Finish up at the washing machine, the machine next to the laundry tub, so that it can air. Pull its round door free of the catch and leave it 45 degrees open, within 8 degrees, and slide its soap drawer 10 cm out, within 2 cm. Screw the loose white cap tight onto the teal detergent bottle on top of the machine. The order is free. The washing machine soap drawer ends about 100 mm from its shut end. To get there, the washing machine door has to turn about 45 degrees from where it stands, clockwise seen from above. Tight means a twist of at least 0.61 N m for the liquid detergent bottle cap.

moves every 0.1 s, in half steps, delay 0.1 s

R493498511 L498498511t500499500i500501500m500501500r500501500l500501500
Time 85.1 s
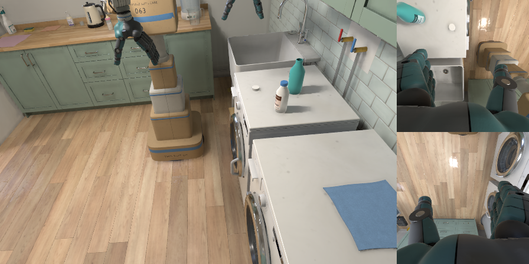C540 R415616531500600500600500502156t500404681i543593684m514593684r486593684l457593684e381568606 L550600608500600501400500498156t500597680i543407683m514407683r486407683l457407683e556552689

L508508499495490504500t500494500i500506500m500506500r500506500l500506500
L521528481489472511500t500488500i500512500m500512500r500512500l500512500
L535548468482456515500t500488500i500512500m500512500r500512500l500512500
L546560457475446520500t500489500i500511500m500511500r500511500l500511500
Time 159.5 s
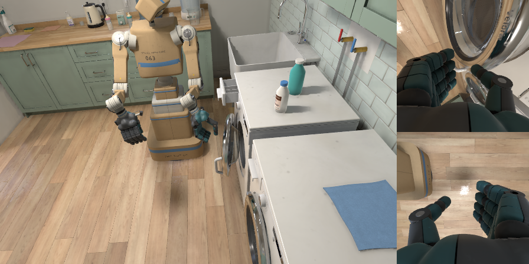C540 R382745543528596502502501400060t500456681i543541684m514541684r486541684l457541684e348705620 L496759550546585475586450489038t500534680i543470684m514470684r486470684l457470684e474722647

R501460502e503450497 L501458502e499452492
R501460502e504450499 L499460503e497452493
R500462504e504450499 L500462504e498452494
R500468504e504450499 L500468504e498452494
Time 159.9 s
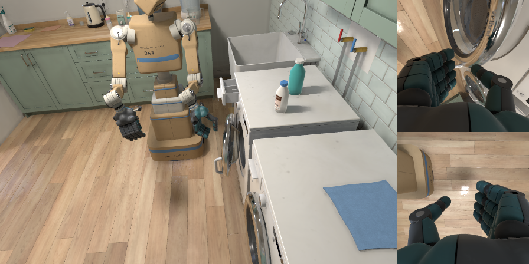C540 R382737543528596502502501400060t500456681i543541684m514541684r486541684l457541684e348695621 L496751550546585475586450489038t500534680i543470684m514470684r486470684l457470684e474713648

R499482503e504462499 L499482503502500499500e498464494
R499494503
hold
hold
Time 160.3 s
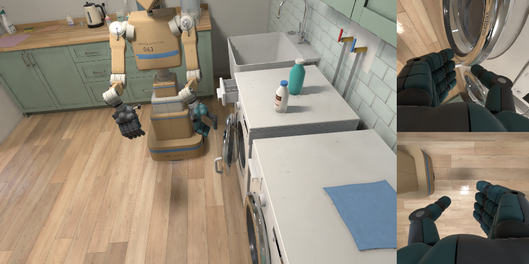C540 R382736544528596502502501400060t500456681i543541684m514541684r486541684l457541684e348691622 L496750550546585476586450488038t500534680i543470684m514470684r486470684l457470684e473709648

hold
hold
L526494496t500505500i500495500m500495500r500495500l500495500
L554494490t500510500i500489500m500489500r500489500l500489500
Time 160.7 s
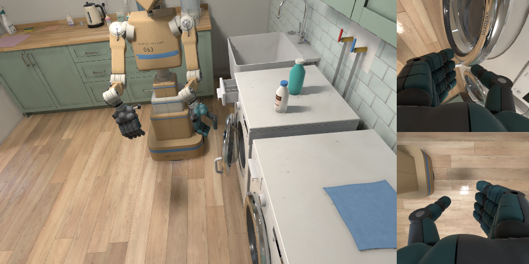C540 R382735544528596502502501400060t500456681i543541684m514541684r486541684l457541684e348691622 L496749550546585476586450488038t500534680i543470684m514470684r486470684l457470684e474709648

L570494488498500501500t500516500i500484500m500484500r500484500l500484500
L574496487t500519500i500482500m500482500r500482500l500482500
L573500485
L566508488
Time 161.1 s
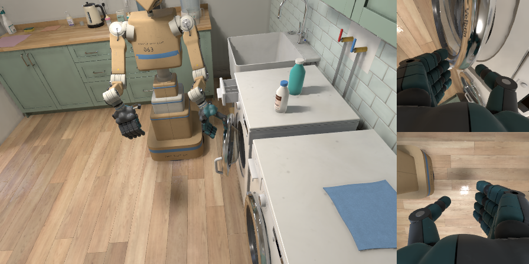C540 R382735543528596502502501400060t500456681i543541684m514541684r486541684l457541684e348691622 L514750547546585476586450489073t500550680i543451684m514451684r486451684l457451684e488705645

L544528492
L522548496498500501500
L505558502
L495558504
